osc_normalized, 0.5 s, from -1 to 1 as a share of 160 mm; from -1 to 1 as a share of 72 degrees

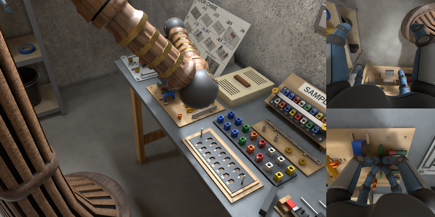R 549 -240 30, 0 0 -100, 95 31 0, 20, tips 0 -20 179, 19 0 179, 0 20 179, -20 0 179. L 293 653 277, 0 0 -100, 39 -92 0, 195, tips 0 110 179, 110 0 179, 0 -110 179, -110 0 179. Base. Camera -300 -779 788, 61 43 -66, 57 -82 0

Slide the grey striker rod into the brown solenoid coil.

[0.000, -0.002, -0.017, 0.000, 0.000, 0.000, 0.89, 0.000, 0.030, 0.002, -0.033, -0.001, 0.000, 0.000, -0.022, -0.001, 0.028, -0.001, 0.000, 0.000, 0.000, 0.000, 0.000, 0.000, 0.000, -1.00, 0.000, 0.000, 0.000, 0.000, 0.000, 0.000, 0.000, 0.000, 0.000, 0.000, 0.000, 0.000, 0.000, 0.000, 0.000]
